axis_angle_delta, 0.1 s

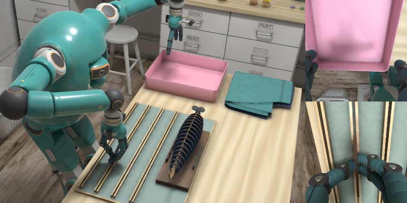R 361 -347 55, -1 2 -100, 100 1 -1, 0, tips 0 -8 145, 12 8 147, -12 8 146. L 373 287 189, 0 0 -100, 0 -100 0, 126, tips 0 75 145, 12 -74 147, -12 -74 147. Base. Camera 830 -1384 1062, -25 78 -57, 94 33 4

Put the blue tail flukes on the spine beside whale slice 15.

right position: 1.3 -0.4 2.6; rotation: 0.00 0.00 1.00 5.0; thumb: 0.0 2.2 -1.3; index: 0.0 -1.8 -0.9; middle: 0.0 -1.7 -0.8
left position: 0.0 0.0 0.0
base: 0.0 0.0 0.0
